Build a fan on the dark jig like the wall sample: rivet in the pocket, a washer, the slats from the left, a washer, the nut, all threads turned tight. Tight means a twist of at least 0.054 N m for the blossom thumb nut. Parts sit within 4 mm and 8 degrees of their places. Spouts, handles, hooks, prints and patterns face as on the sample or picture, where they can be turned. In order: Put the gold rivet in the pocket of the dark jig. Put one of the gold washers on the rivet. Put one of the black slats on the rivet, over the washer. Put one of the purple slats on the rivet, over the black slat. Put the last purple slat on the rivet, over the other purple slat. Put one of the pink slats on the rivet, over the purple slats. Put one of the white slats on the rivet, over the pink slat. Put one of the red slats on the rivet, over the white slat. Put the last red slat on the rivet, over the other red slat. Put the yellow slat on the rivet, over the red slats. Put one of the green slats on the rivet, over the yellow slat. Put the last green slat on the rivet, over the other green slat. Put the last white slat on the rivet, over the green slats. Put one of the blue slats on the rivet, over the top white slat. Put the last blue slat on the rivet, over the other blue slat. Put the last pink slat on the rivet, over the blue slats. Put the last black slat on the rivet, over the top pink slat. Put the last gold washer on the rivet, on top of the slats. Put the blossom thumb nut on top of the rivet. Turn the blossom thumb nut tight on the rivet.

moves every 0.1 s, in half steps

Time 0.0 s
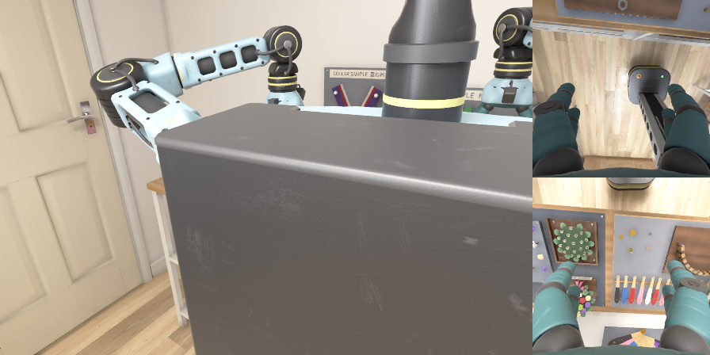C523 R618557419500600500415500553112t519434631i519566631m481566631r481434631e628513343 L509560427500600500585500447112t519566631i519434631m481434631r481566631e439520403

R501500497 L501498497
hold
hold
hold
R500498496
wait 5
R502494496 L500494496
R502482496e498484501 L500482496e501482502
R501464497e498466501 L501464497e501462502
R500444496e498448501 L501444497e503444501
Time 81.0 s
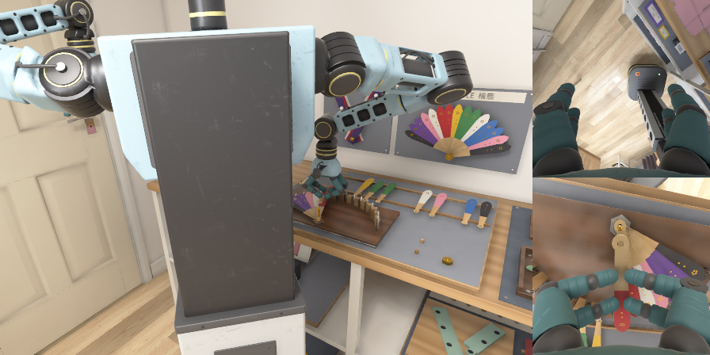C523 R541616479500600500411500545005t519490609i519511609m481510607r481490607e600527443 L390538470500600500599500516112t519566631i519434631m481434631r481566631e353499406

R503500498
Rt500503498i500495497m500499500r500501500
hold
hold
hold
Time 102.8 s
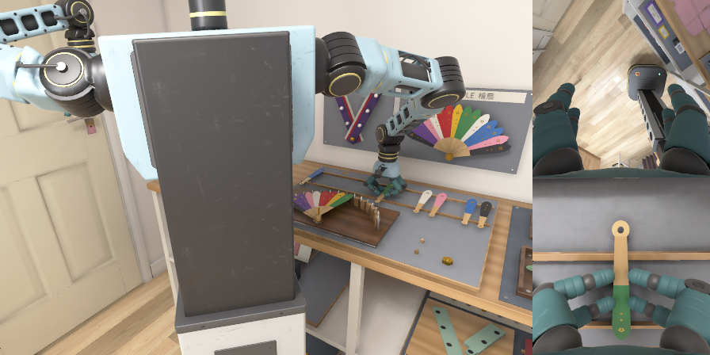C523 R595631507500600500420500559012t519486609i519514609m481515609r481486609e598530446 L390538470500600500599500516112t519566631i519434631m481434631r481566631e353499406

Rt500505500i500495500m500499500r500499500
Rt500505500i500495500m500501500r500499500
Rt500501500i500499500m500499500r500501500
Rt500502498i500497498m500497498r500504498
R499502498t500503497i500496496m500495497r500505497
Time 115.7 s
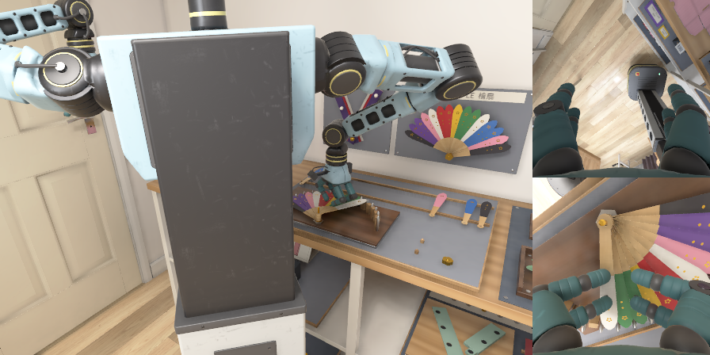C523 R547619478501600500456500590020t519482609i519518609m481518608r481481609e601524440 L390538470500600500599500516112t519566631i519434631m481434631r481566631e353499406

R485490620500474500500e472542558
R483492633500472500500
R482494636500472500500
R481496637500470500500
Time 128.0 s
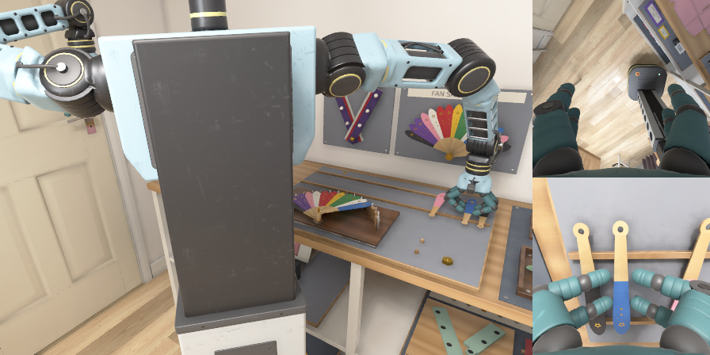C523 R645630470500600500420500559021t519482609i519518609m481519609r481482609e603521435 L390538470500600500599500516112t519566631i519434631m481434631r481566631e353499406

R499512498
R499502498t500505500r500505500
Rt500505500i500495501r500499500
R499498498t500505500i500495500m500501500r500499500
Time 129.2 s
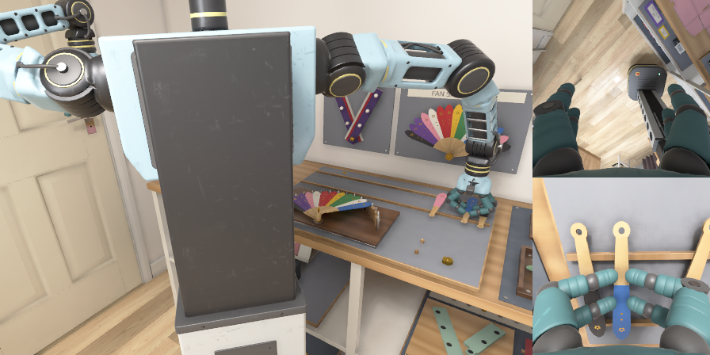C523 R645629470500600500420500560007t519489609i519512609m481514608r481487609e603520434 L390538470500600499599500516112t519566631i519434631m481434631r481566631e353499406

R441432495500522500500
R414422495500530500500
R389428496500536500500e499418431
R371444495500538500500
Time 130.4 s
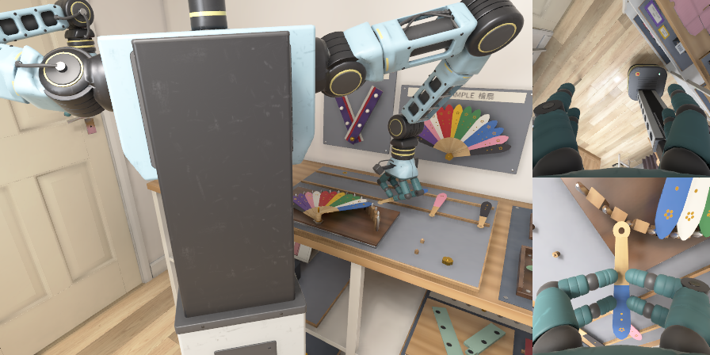C523 R588614468501600500465501594007t519489609i519512609m481514608r481487609e603500422 L390538470500600499599500516112t519566631i519434631m481434631r481566631e353499406

R352500492501538502500
R352500492501538502500
R361500493503534501500
R380502494501528502500
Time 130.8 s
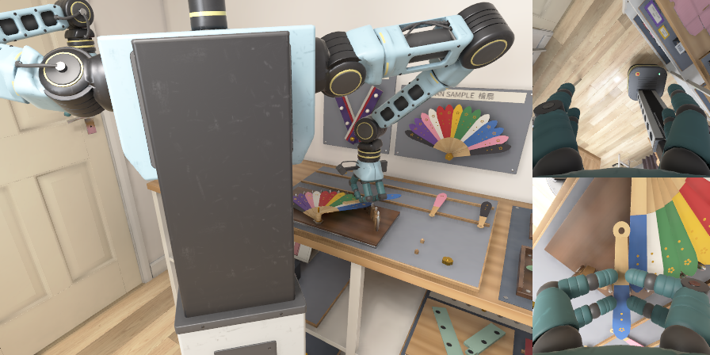C523 R565614467501600500484501599007t519489609i519512609m481514608r481487609e604507427 L390538470500600500599500516112t519566631i519434631m481434631r481566631e353499406

R402506495501520502500
R421510496501514502500
R442510497
R464506498
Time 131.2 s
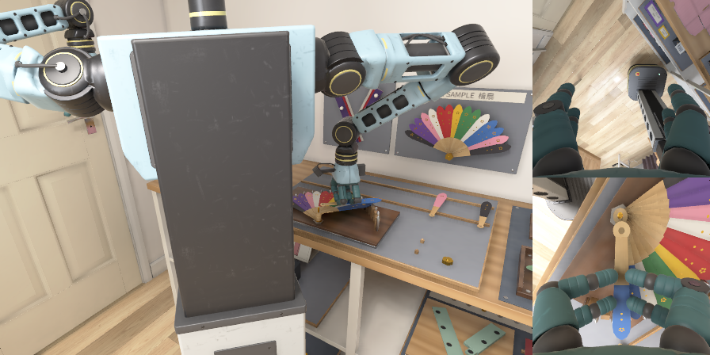C523 R551616466500600500494500600007t519489609i519512609m481514608r481487609e603515434 L390538470500600500599500516112t519566631i519434631m481434631r481566631e353499406

hold
hold
hold
hold
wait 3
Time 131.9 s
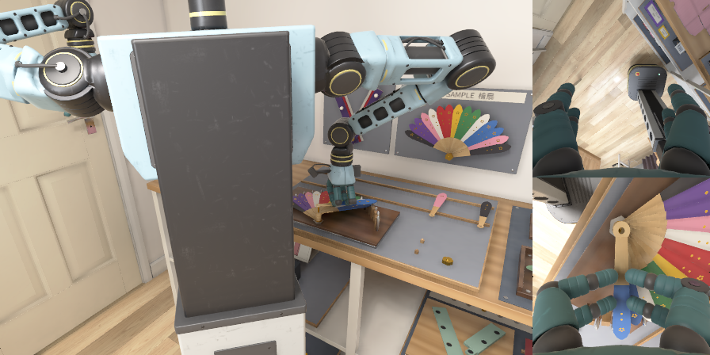C523 R549616466500600500494500600007t519489609i519512609m481514608r481487609e603517435 L390538470500600500599500516112t519566631i519434631m481434631r481566631e353499406

R503500498
hold
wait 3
R498498497
R497498495500498500500
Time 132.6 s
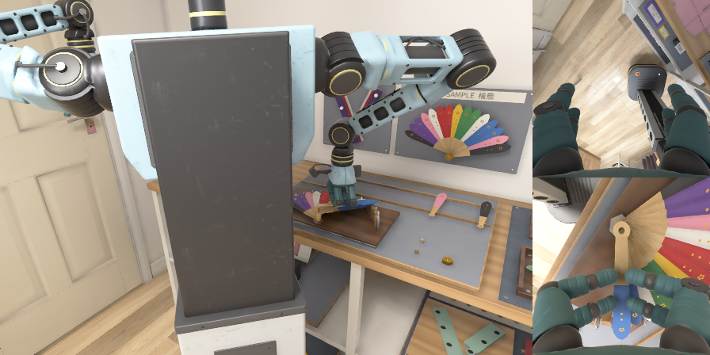C523 R550616466500600500494500600007t519489609i519512609m481514608r481487609e603517434 L390538470500600500599500516112t519566631i519434631m481434631r481566631e353499406

hold
hold
hold
hold
R499504498
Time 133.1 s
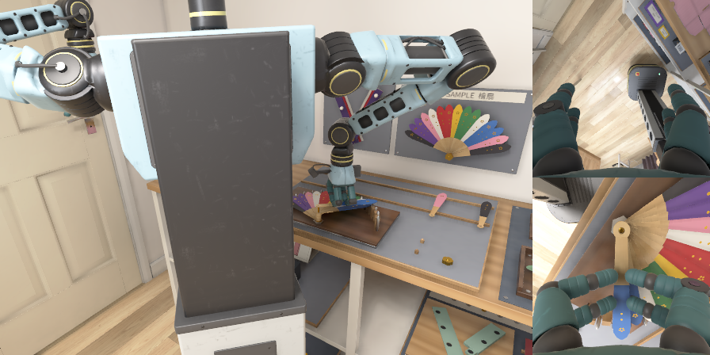C523 R549616466500600500493500600007t519489609i519512609m481514608r481487609e603517434 L390538470500600500599500516112t519566631i519434631m481434631r481566631e353499406

R499510498
R501514497
R501516497
R501516497
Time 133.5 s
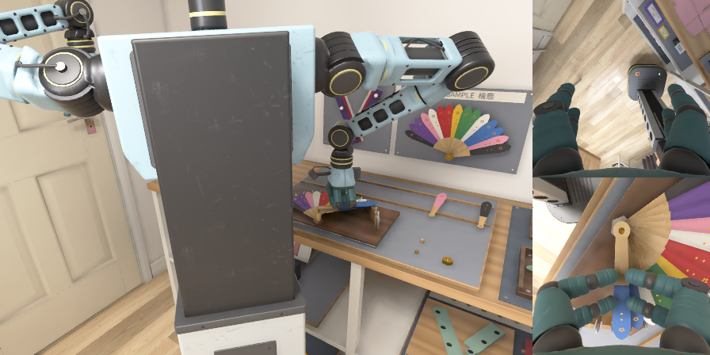C523 R549618466500600500493500600007t519489609i519512609m481514608r481487609e603518435 L390538470500600500599500516112t519566631i519434631m481434631r481566631e353499406

R501518497i500497498r500503499
R502516499t500501499i500499499m500499499r500501499
R501512497t500499500i500501500m500501500r500499500
Rt500496500i500504500m500504500r500497500
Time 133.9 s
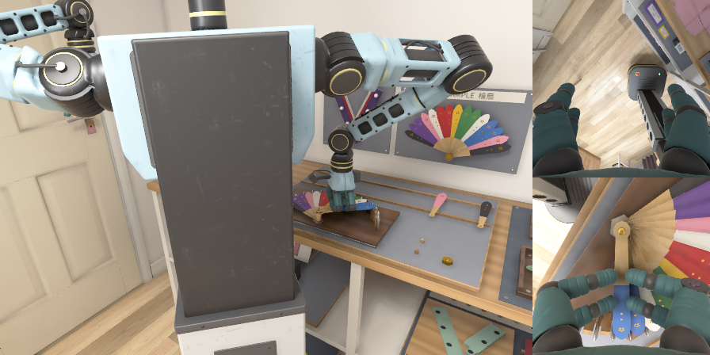C523 R549620466500600500493500600007t519489609i519512609m481514608r481487609e603520436 L390538470500600500599500516112t519566631i519434631m481434631r481566631e353499406

R499504498t500494500i500506500m500506500r500494500
Rt500493500i500506500m500504500r500496500
Rr500497500
hold
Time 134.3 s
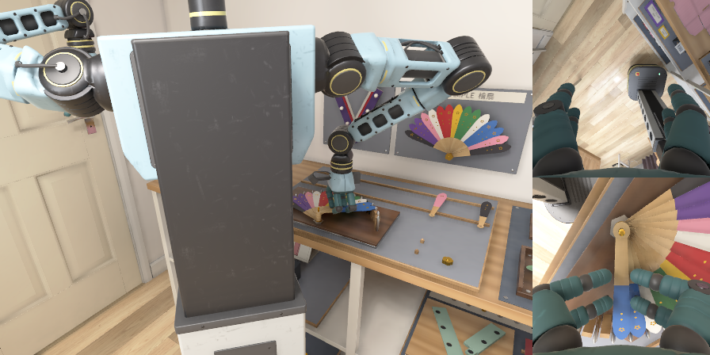C523 R549621466500600500493500600020t519482609i519518609m481519609r481482609e603520436 L390538470500600500599500516112t519566631i519434631m481434631r481566631e353499406

hold
R504488500500498500500
R512478500500496500500
R541470506500486500500
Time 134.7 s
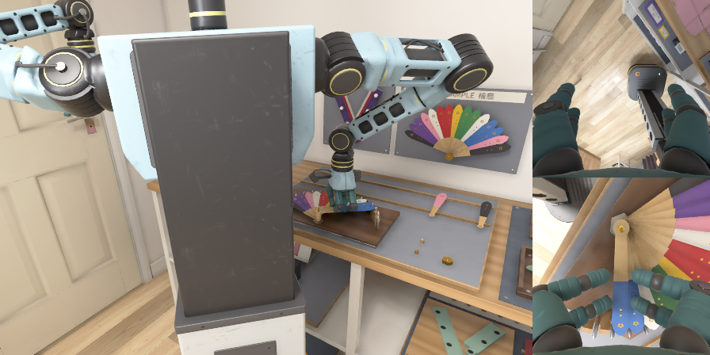C523 R550619466500600500492500600021t519481609i519519609m481519609r481481609e603519436 L390538470500600500599500516112t519566631i519434631m481434631r481566631e353499406

R572468511500474500500
R604472520500464500500e507432449
R625476524500456500500e503434450
R639484527500454500500e500446456
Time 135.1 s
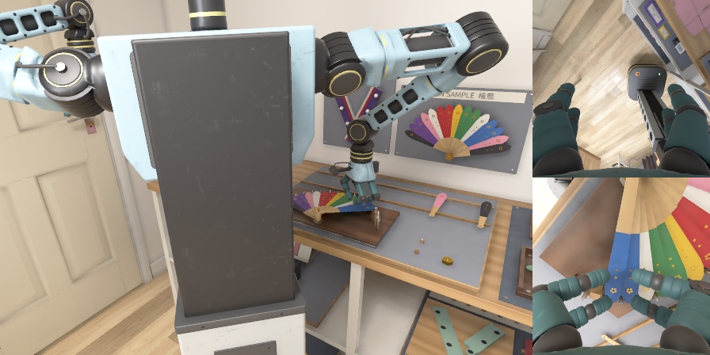C523 R563616468500600500476500597021t519481609i519519609m481519609r481481609e604509429 L390538470500600500599500516112t519566631i519434631m481434631r481566631e353499406

R644490527500452500500e497460467
R645496529500450500500
R645496529502450499500
R645498529502450499500
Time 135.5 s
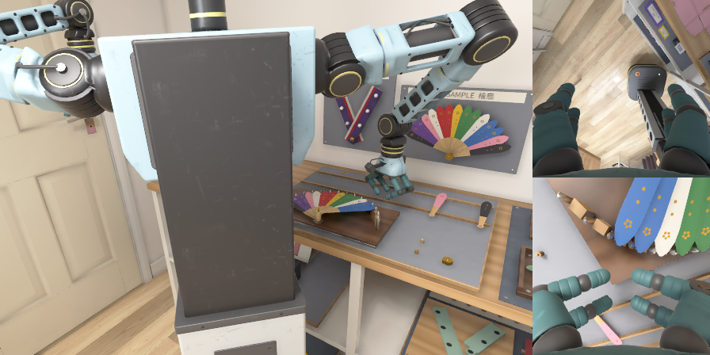C523 R588615474500600499449500586021t519481609i519519609m481519609r481481609e604504425 L390538470500600500599500516112t519566631i519434631m481434631r481566631e353499406

R646498528502450499500
R646500528502450499500
R644506527502452499500
R637524524501456497500
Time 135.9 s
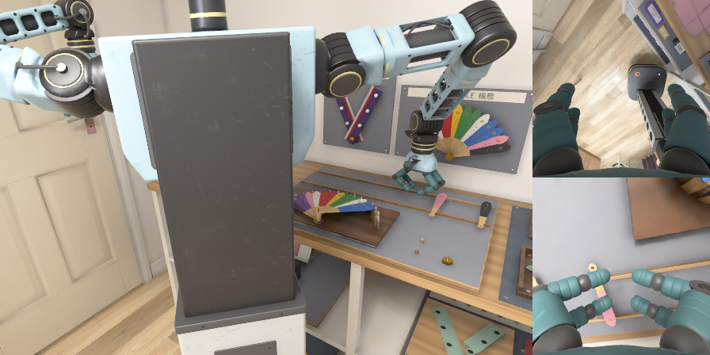C523 R611615479499600500429500570021t519481609i519519609m481519609r481481609e604505425 L390538470500600500599500516112t519566631i519434631m481434631r481566631e353499406

R624546522501464497500
R599562518501476497500
R570566512
R539548507
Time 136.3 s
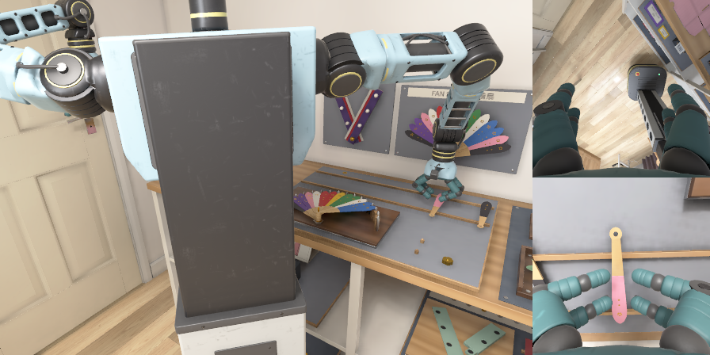C523 R627624482499600500420500561021t519481609i519519609m481519609r481481609e604514432 L390538470500600500599500516112t519566631i519434631m481434631r481566631e353499406

R517528502
hold
hold
hold
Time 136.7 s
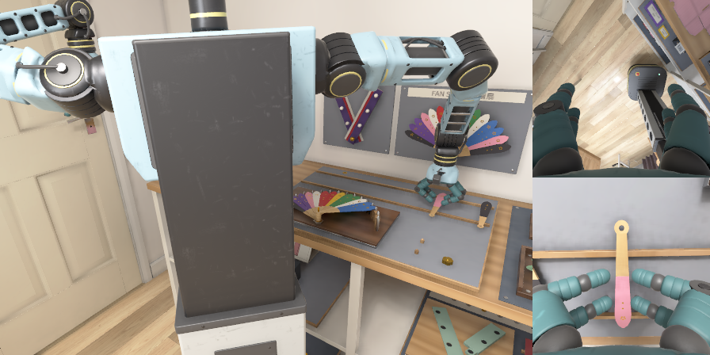C523 R628626482500600500420500560021t519481609i519519609m481519609r481481609e603517434 L390538470500600500599500516112t519566631i519434631m481434631r481566631e353499406

hold
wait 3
R496498498
hold
hold
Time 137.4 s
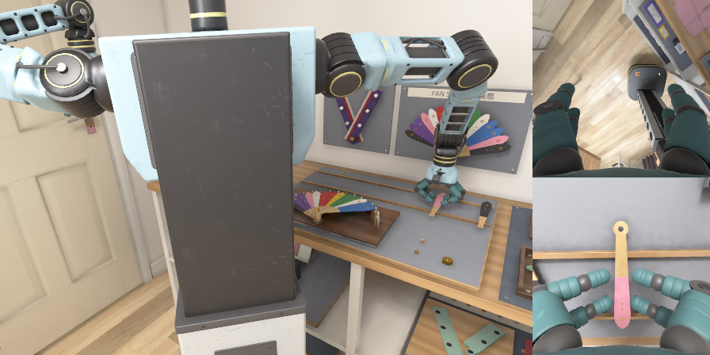C523 R628626482500600500420500560021t519481609i519519609m481519609r481481609e603517434 L390538470500600500599500516112t519566631i519434631m481434631r481566631e353499406

hold
R500508500500498500500
R500520500
R499528498
R499528498t500505500i500495500m500496500r500505500
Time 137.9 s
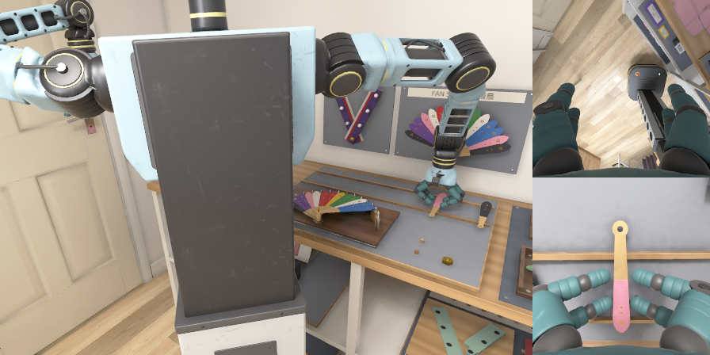C523 R628629482500600500420500559021t519481609i519519609m481519609r481481609e603519435 L390538470500600500599500516112t519566631i519434631m481434631r481566631e353499406

R499518498
R499508498t500505500i500495500m500496501r500505500
Rt500505500i500495500m500496501r500505500
R499498498t500505500i500495500m500500501r500499500
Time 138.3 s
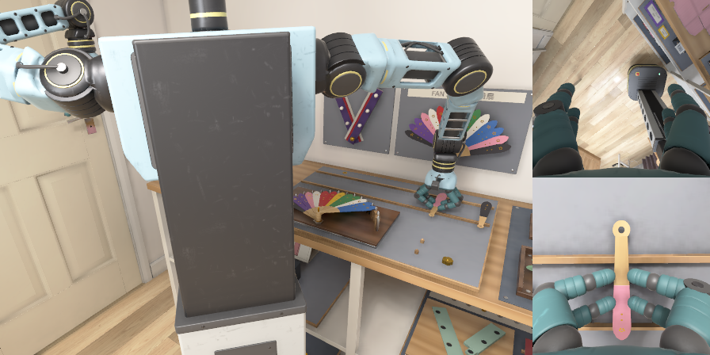C523 R628631482500600500420500559011t519487609i519513609m481515609r481486609e603520436 L390538470500600500599500516112t519566631i519434631m481434631r481566631e353499406

Rt500505500i500495500m500501500r500499500
Rt500500499i500499500m500498499r500501500
Rt500501498i500497497m500496497r500504498
Rt500502497m500495497r500505497
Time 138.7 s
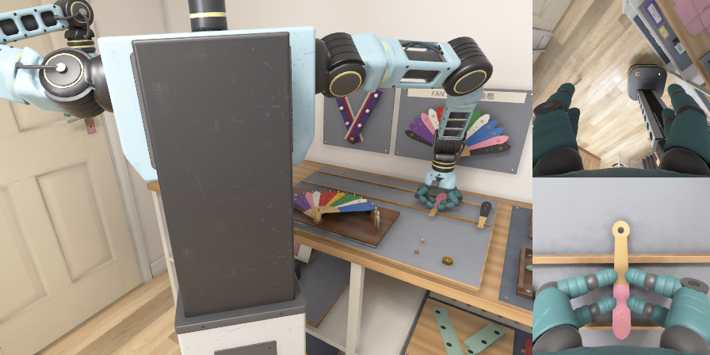C523 R628631482500600500420500559007t519489609i519512609m481514609r481486609e603520436 L390538470500600500599500516112t519566631i519434631m481434631r481566631e353499406

R499498498i500496498m500496498r500505498
R499490498t500502499i500496498
R496476498500502500500
R483458494501510502500
R462444490501520502500
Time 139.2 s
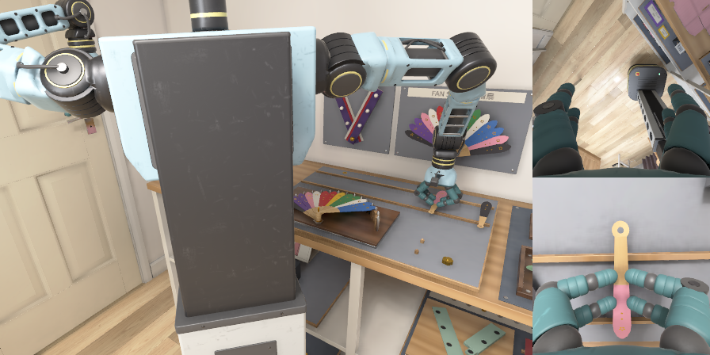C523 R626627482500600500421500561007t519489609i519512609m481514609r481487609e603518434 L390538470500600499599500516112t519566631i519434631m481434631r481566631e353499406

R434430483500534500500
R410424477500546500500
R388434471500552500500
R374450467500556500500e497446460
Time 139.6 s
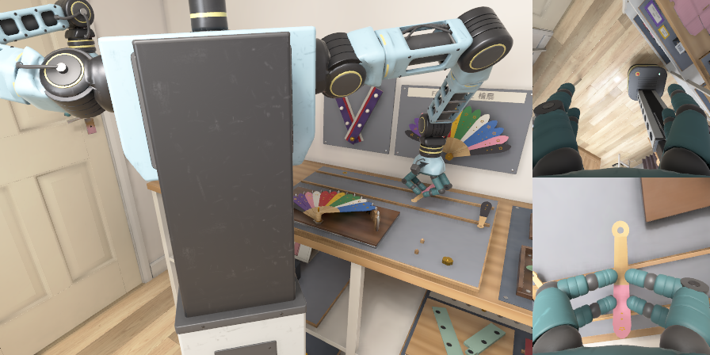C523 R613617479501600500438500578007t519489609i519512609m481514609r481487609e604507427 L390538470500600499599500516112t519566631i519434631m481434631r481566631e353499406

R364470466499556503500e497464472
R361484466499556503500e498478480
R359494465499556503500
R359498465501554502500
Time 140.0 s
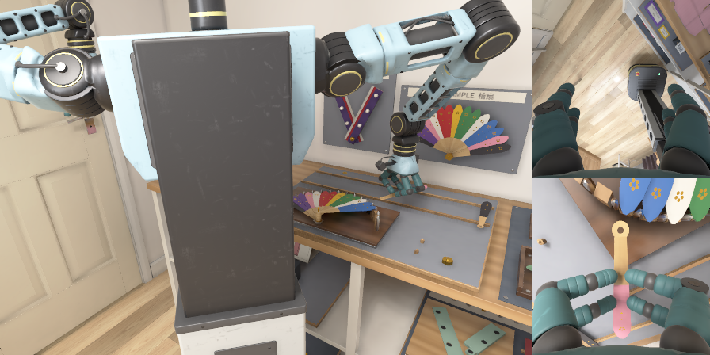C523 R592614473501600500464500593007t519489609i519512609m481514609r481487609e603502424 L390538470500600499599500516112t519566631i519434631m481434631r481566631e353499406

R357498466501554502500
R358498463501554502500
R359498465501554502500
R363500465501552502500
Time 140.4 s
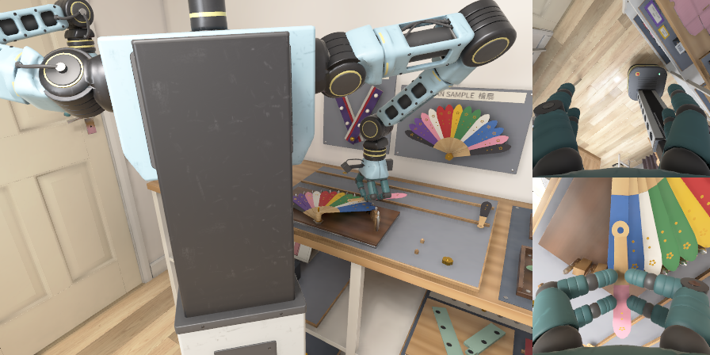C523 R570614468501600500492500600007t519489609i519511609m481514609r481487609e604504425 L390538470500600500599500516112t519566631i519434631m481434631r481566631e353499406

R381502471501542502500
R400504476499532503500
R418508479499522503500
R434510483
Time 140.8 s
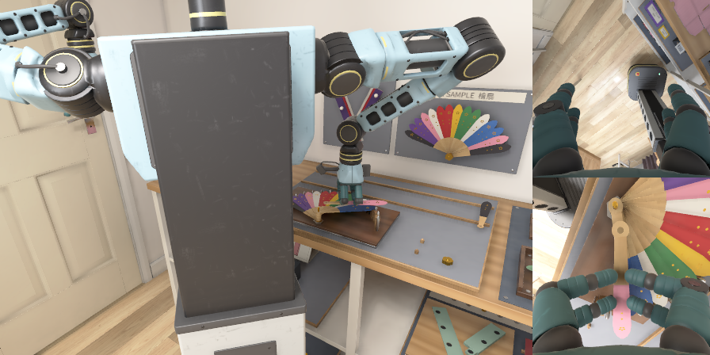C523 R554615464500600500509500600007t519489609i519511609m481514609r481487609e604512431 L390538470500600500599500516112t519566631i519434631m481434631r481566631e353499406

R456508489
R477504493
R491502496500502500500
R498500497
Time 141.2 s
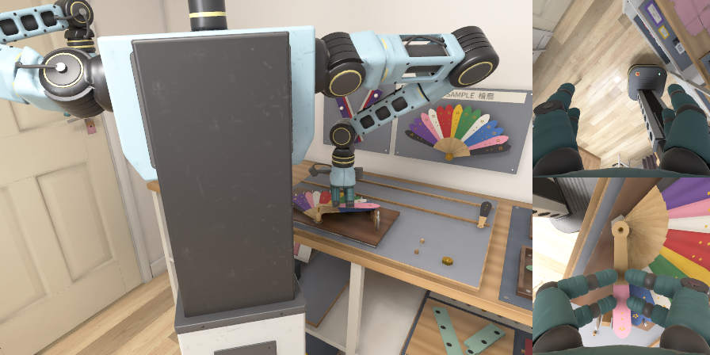C523 R549616463500600500511500599007t519489609i519511609m481514609r481487609e603515433 L390538470500600500599500516112t519566631i519434631m481434631r481566631e353499406

hold
hold
R501504497
R499510498r500505496
R499514498
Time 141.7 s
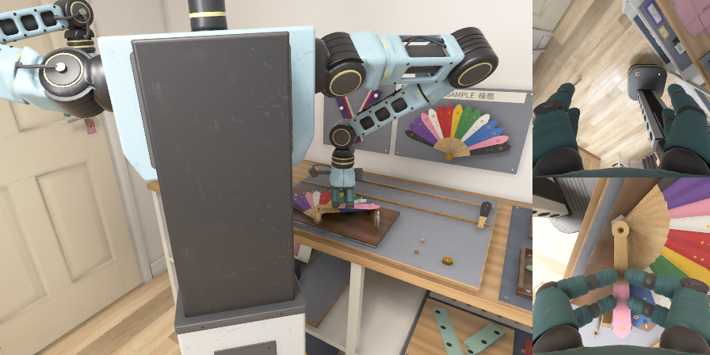C523 R549617463500600500511500599007t519489609i519512609m481514609r481487609e603516434 L390538470500600500599500516112t519566631i519434631m481434631r481566631e353499406

R499514498
R501516497
R501516497502502499500i500497498m500497498r500504497
R502514499t500501499i500499499m500499499r500501499
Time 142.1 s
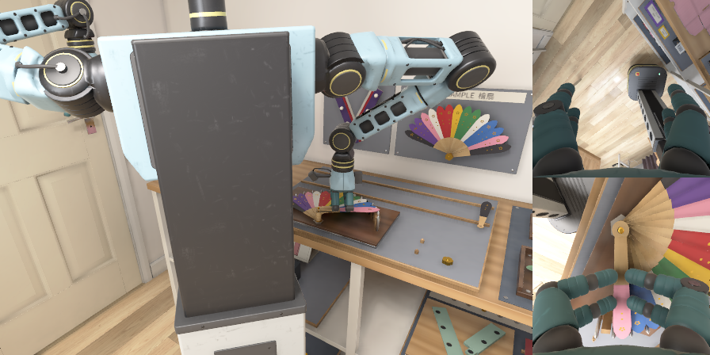C523 R549619463500600500512500599007t519489609i519512609m481514609r481487609e603518434 L390538470500600500599500516112t519566631i519434631m481434631r481566631e353499406

R500510500t500499500i500501500m500501500r500499500
R500506500500500500500t500496500i500503500m500503500r500496500
Rt500494500i500506500m500506500r500494500
Rt500494500i500506500m500504500r500495500
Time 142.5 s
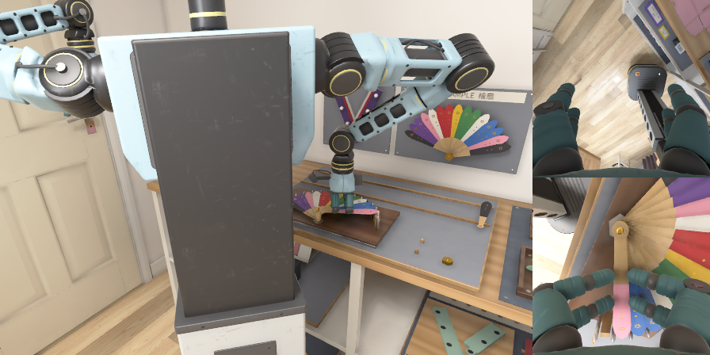C523 R549620463500600500512500599014t519485609i519515609m481517609r481483609e603519435 L390538470500600500599500516112t519566631i519434631m481434631r481566631e353499406

R501500497
Rr500499500
hold
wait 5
R505490497
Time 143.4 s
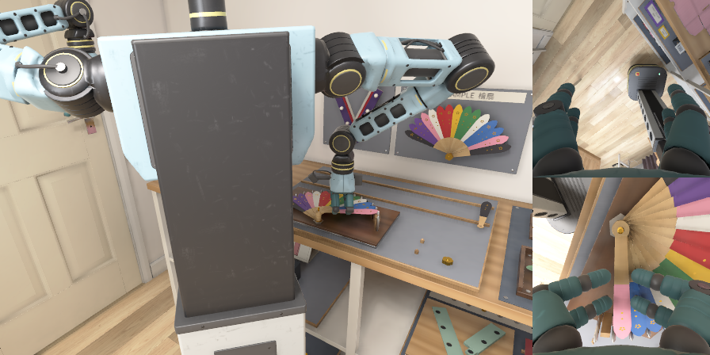C523 R549620463500600500512500599020t519482609i519518609m481519609r481481609e603519435 L390538470500600500599500516112t519566631i519434631m481434631r481566631e353499406

R512478497500496500500
R543470498500486500500
R575468498500476500500
R608472499500466500500
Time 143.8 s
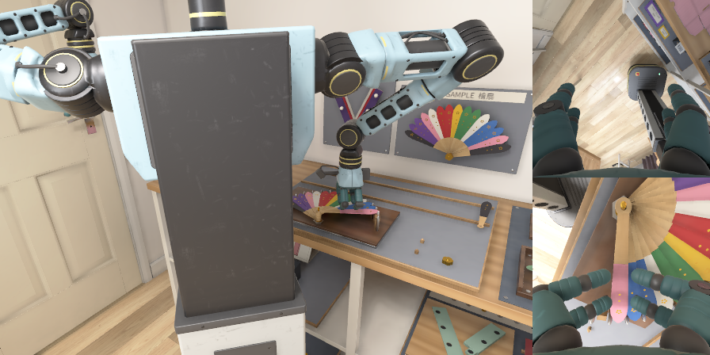C523 R554617463500600500506500600020t519482609i519518609m481519609r481481609e604513431 L390538470500600500599500516112t519566631i519434631m481434631r481566631e353499406

R630478500500460500500e498416438
R642484500500456500500
R648490499500456500500
R651494499502454499500
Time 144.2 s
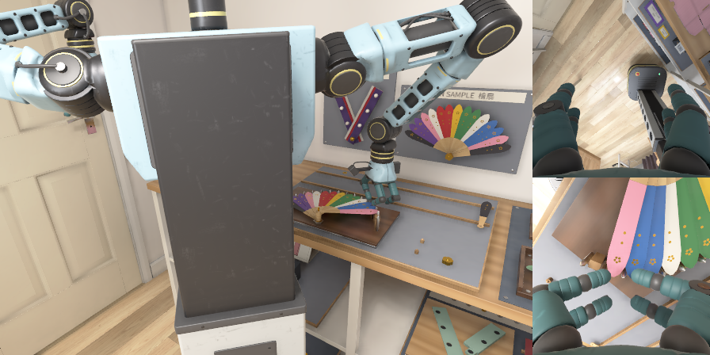C523 R575614463500600500484500599020t519482609i519518609m481519609r481481609e603500423 L390538470500600500599500516112t519566631i519434631m481434631r481566631e353499406

R651496499502454499500
R651498499502452499500
R651498499501454497500
R651498499501454497500e502508487
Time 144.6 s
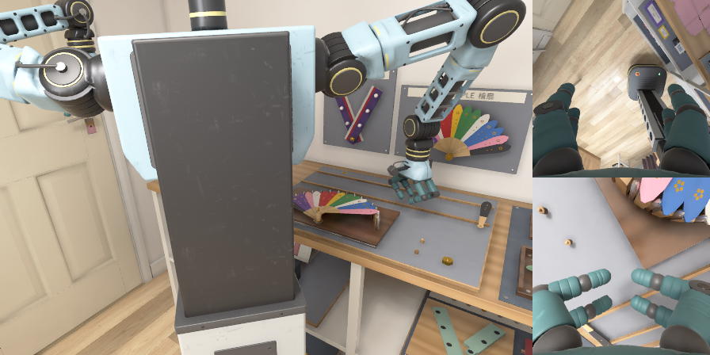C523 R599614463499600500460500592020t519482609i519518609m481519609r481481609e602496421 L390538470500600500599500516112t519566631i519434631m481434631r481566631e353499406

R650498498501454497500
R648498499500452500500
R647498497500452500500
R647500497500452500500
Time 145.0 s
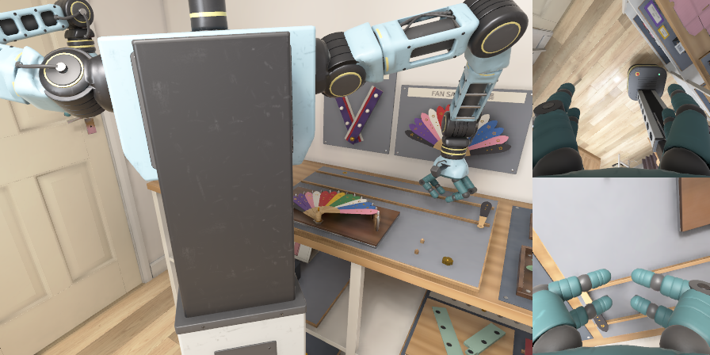C523 R622614464499600500439500579020t519482609i519518609m481519609r481481609e603500419 L390538470500600500599500516112t519566631i519434631m481434631r481566631e353499406

R645506498502454499500
R638528498501460497500
R626552498501468497500
R598566498499478498500
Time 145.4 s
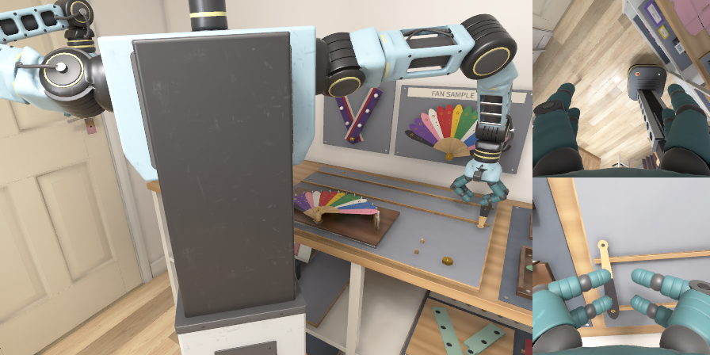C523 R647619463499600500423499563020t519482609i519518609m481519609r481481609e604510425 L390538470500600500599500516112t519566631i519434631m481434631r481566631e353499406

R570566501
R539548503
R517528502500496496500
hold
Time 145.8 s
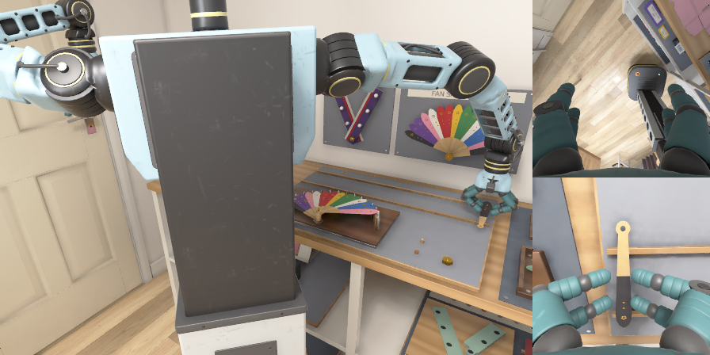C523 R654626464499600500420500560020t519482609i519518609m481519609r481481609e603522435 L390538470500600499599500516112t519566631i519434631m481434631r481566631e353499406

hold
hold
hold
hold
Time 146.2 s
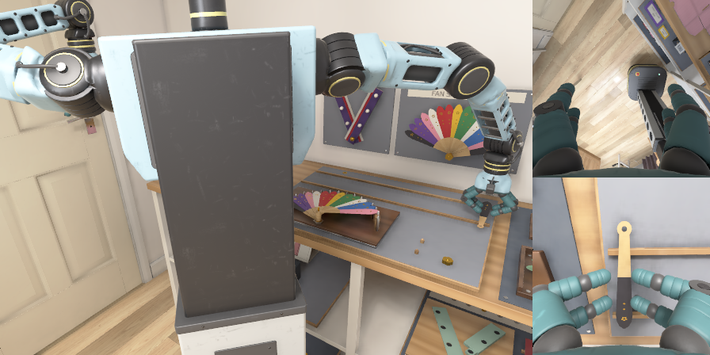C523 R654627464500600500420500560020t519482609i519518609m481519609r481481609e603522435 L390538470500600500599500516112t519566631i519434631m481434631r481566631e353499406

hold
R497498499
hold
R497496499
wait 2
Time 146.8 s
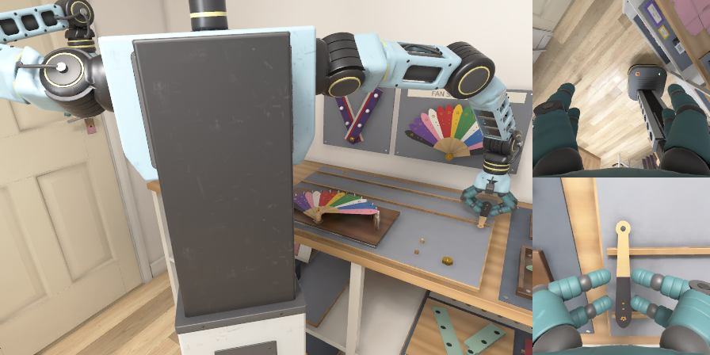C523 R654626464500600500420500560020t519482609i519518609m481519609r481481609e603522435 L390538470500600500599500516112t519566631i519434631m481434631r481566631e353499406

hold
hold
R497510499
R496520500503500501500
R494530501
